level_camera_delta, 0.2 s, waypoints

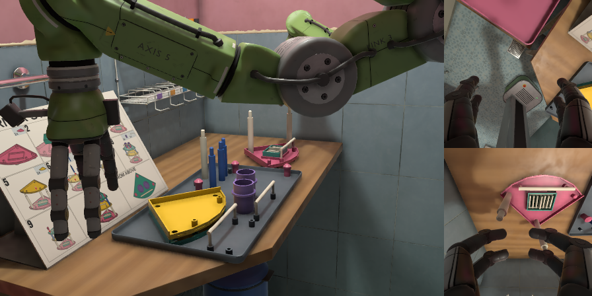R 173 239 1382, -26 95 14, -41 2 -91, 32, tips 18 -24 131, 18 24 131, -18 24 131, -18 -23 130. L -181 212 517, 0 100 0, -10 0 99, 126, tips 18 74 147, 18 -74 147, -18 -74 147, -18 74 147. Base. Camera 409, -1 27 96, 100 4 0

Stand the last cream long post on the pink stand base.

R464493467499502500501t500499499i500500500m500500500r500500500 L500500500500500500500 B500500500
